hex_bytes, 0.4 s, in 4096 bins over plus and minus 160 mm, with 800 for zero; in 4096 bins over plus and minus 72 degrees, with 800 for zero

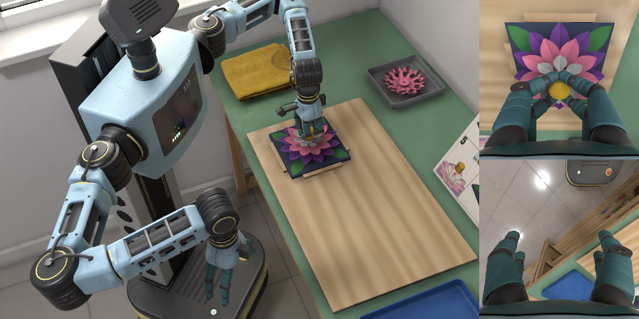R -129 1053 591, 0 100 0, 44 0 90, 112, tips 19 -66 131, 19 66 131, -19 66 131, -19 -66 131. L 73 1168 1085, 0 100 0, -32 0 95, 0, tips 20 6 129, 19 -7 130, -19 -7 129, -19 9 130. Base. Camera 1250, -8 76 65, 99 10 0

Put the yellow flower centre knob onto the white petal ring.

8008008008008008000008008008008008008008008008008008008008078018057FD80463FCC57FC8DA8288006E384680070383F8008FF847800800800
